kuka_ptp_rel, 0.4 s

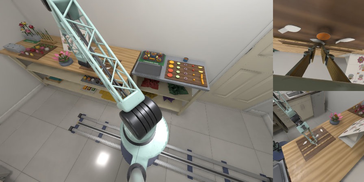R joints 31 56 110 -122 48 -11, 694 -645 44, 14 -82 -56, 99 14 4, 25. Torso joints 166. Base. Camera 2 141 745, 18 -55 -81, -95 -31 0

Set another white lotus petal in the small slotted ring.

PTP_REL {A1 0.02, A2 -0.11, A3 0.00, A4 0.08, A5 -0.19, A6 -0.10}
GRIP(0.4)
